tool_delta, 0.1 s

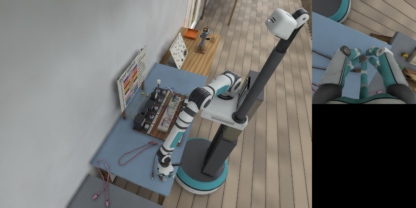R 129 1324 507, 15 98 -10, -79 6 -61, 27, tips 0 -22 147, 20 -7 146, 13 18 147, -12 17 147, -21 -7 146. Base. Camera 2196, 3 76 65, 100 -4 0

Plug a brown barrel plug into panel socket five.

R502500491500500500501t500500500i501500500m500500500r500500500l500500500 B500500500
